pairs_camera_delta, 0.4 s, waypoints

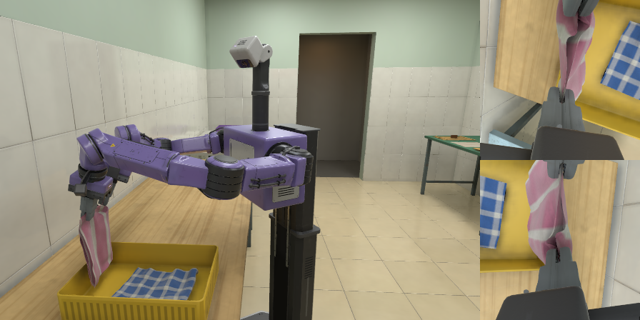R -423 126 955, -32 94 -9, -90 -33 -27, 3. L -423 150 854, -28 88 38, 96 29 4, 4. Base. Camera 616, -1 -97 -24

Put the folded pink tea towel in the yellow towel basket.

R: position x=+0 y=+22 z=+6 rotation rx=+0.5 ry=+0.4 rz=+0.3 grip=-3 | L: position x=+0 y=+21 z=+5 rotation rx=-0.1 ry=+0.0 rz=+0.4 grip=-3 | base forward=+0 left=+0 turn_left=+0.0
